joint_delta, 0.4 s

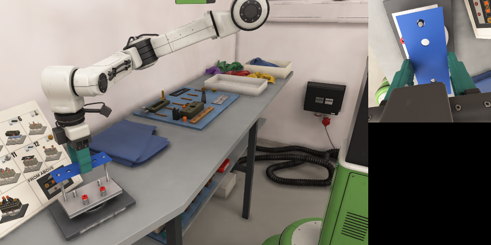R joints -24 70 -88 90 70 -92 42, 594 519 1000, 1 0 -100, 95 -32 1, 55. Torso joints 550. Base. Camera 36 898 1397, 47 -77 -42, -86 -51 -3

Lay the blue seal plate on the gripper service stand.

R500495496496494505497491 B500500500
